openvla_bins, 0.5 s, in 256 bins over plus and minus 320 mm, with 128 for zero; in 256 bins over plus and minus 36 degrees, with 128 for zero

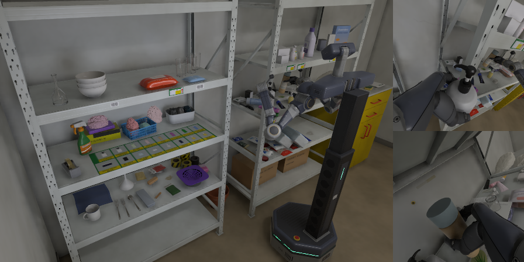R 834 -473 2498, -79 5 61, 55 -39 74, 46, tips 14 18 124, 23 79 125, 6 79 125, -10 42 56, -22 42 51. L 525 -257 1939, 69 41 59, 43 43 -80, 69, tips 15 -5 124, 23 -89 126, 5 -90 126, -10 -43 56, -22 -42 51. Base. Camera 942, 0 -88 -47

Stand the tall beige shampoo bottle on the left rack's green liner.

126 146 86 143 92 116 83 128 128 128 128 128 128 128 128 128 128 128 128 128 128 128 128 128 128 128 128 128 145 128 128 128 128 128 128 128 128 128 128 128 128 128 128 128 128 128 128
